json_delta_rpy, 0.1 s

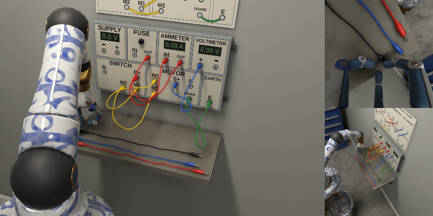R 562 233 851, 1 1 -100, -36 93 0, 22, tips 0 -19 133, 17 9 132, -17 9 132. Base. Camera -290 -312 1456, 85 25 -47, 30 -95 5

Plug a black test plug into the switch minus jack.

{"arm": {"position": {"x": -1.3, "y": -4.0, "z": -6.3}, "rotation": {"roll": -0.3, "pitch": 0.1, "yaw": 0.7}, "grip": 0.16}}
